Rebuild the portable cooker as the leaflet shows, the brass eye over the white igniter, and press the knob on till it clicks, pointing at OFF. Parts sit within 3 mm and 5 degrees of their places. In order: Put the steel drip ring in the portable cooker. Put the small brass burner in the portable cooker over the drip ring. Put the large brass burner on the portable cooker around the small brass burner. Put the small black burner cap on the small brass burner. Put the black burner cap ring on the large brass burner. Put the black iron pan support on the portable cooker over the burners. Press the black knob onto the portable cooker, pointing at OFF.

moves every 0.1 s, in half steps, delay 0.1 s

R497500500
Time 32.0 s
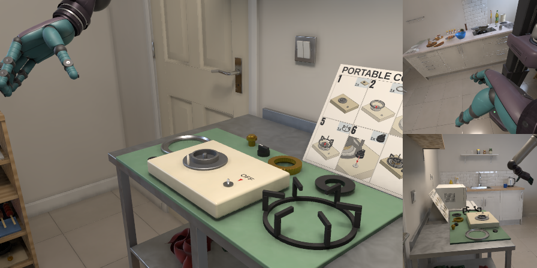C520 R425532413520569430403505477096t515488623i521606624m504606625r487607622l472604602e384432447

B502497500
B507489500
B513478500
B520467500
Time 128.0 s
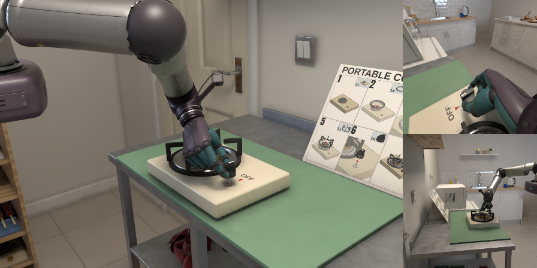C520 R507596447558581486476500403019t515523624i515569625m507545563r490543556l478542551e478514406

hold
hold
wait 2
R500502500500502500500e504492511
R500504500500504500500e506488518
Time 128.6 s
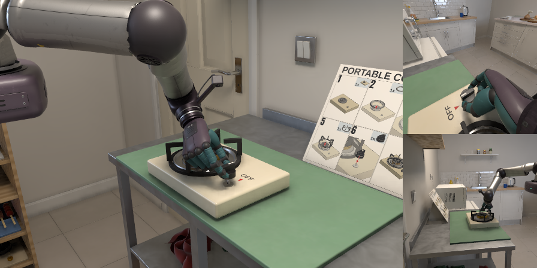C520 R507596448558581486476500403019t515523624i515569625m507545563r490543556l478542551e478515406

R500504500498504499500e507482522
R498504499497504500500e506486518
R498504499e504490517
R497506500500504500500e504490517
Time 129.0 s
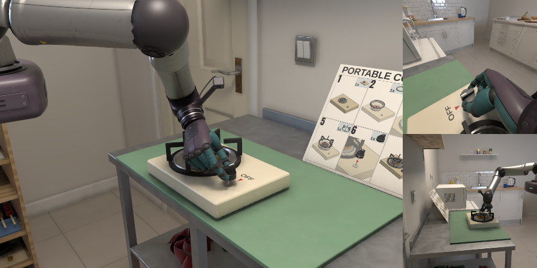C520 R507597447557580484474499403019t515523624i515569625m507545563r490543556l478542551e479512409

R497510500e504490517
R497510500e504488520
R498510499e504488520
R498510499e504486520
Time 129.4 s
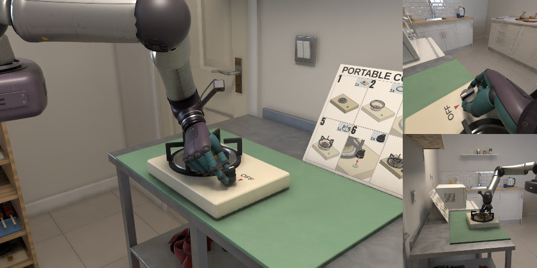C520 R507599448557580483473499404019t515523624i515569625m507545563r490543556l478542551e480510412

R498512499e504486520
R498508499
hold
R498500499
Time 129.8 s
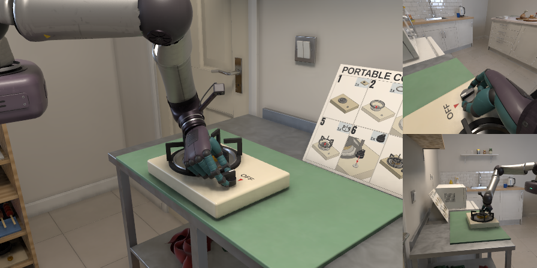C520 R507601448557580483473499404019t515523624i515569625m507545563r490543556l478542551e480508415

hold
hold
R498502499
hold
R498504499
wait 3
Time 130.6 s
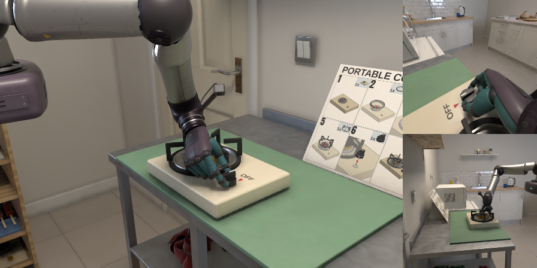C520 R507601448557580483473499404019t515523624i515569625m507545563r490543556l478542551e480508415

R498500499
hold
R498498499
R498496499
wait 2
R498496499t500509498i501491498
Rt501500500i501500500
Rt500498500i500502500
R497496500t500496500i500504500
Rt501492500i500509500m500499503r500499502l500499501
Rt500493500m500499507r500498506l500500503
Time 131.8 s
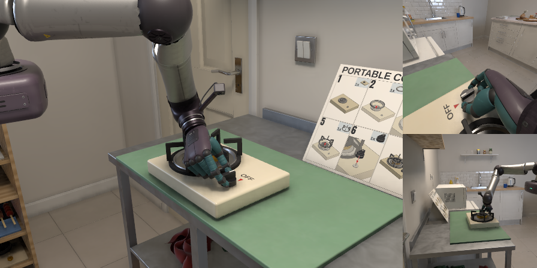C520 R507601448557580483473499404023t515520624i515571625m507545563r490543556l478542551e481508415

Rt500496500m500498507r500499504l500499503
R498496499m500499507r500499503l501498506
R498480499m500500505r500499505
R497462497l500500503
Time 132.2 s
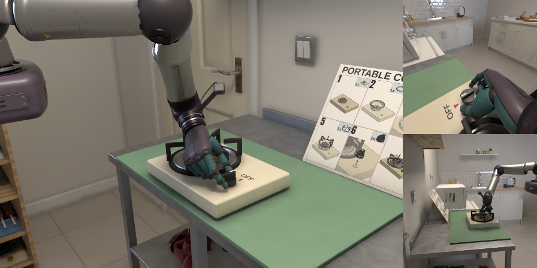C520 R507600448557580483473499404032t515514624i515579625m507543570r490541560l478540555e480507415

R492440494500498500500r500500504l500500502e499430502
R486426485500494500500e494412495
R471420470500486500500r500500501e486408467
R452422451499480502500m499500501e476418445
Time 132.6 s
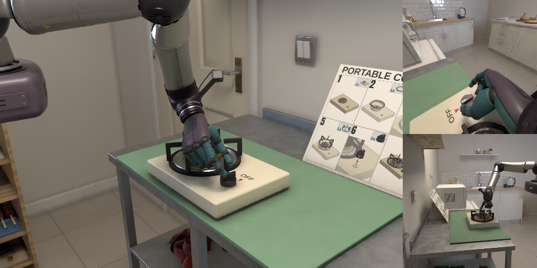C520 R506591447558580484474499403032t515514624i515579625m507543574r490540565l478540559e480497415

R438424437500474503500e465416430
R435430434502472501500e457416427
R440438438502474501500e454424434
R446446446500478500500e454434443
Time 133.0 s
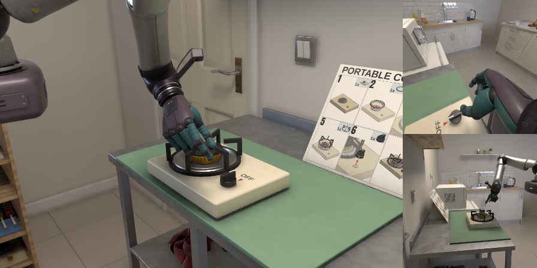C520 R497577437558581493489500401032t515514624i515579625m506543574r490540566l478539559e474481403

R457458458499482502500
R466468469499486502500
R480480480500492500500
hold
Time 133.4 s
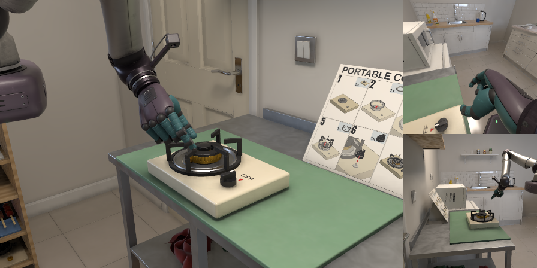C520 R488569429558581500501499400032t515514624i515579625m506543574r490540566l478539559e467471394

hold
hold
hold
hold
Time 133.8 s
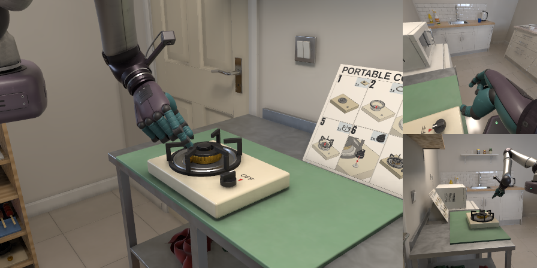C520 R487568428558581501503500400032t515514624i515579625m506543574r490540566l478539559e465469393

hold
hold
hold
hold
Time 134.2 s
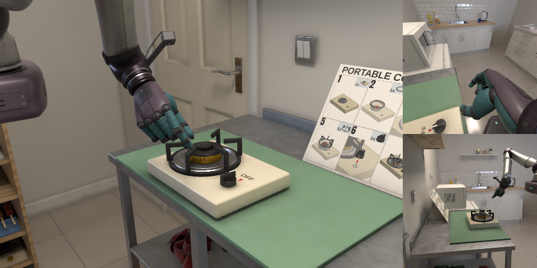C520 R487568428558581501503500400032t515514624i515579625m506543574r490540566l478539559e465469393

hold
hold
hold
hold
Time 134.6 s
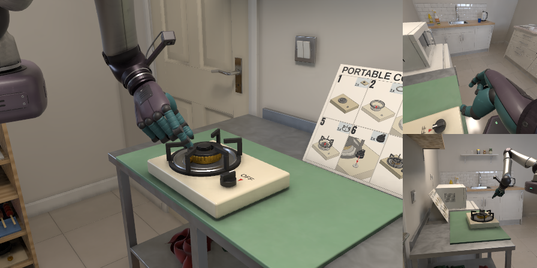C520 R487568428558581501503500400032t515514624i515579625m506543574r490540566l478539559e465469393

done
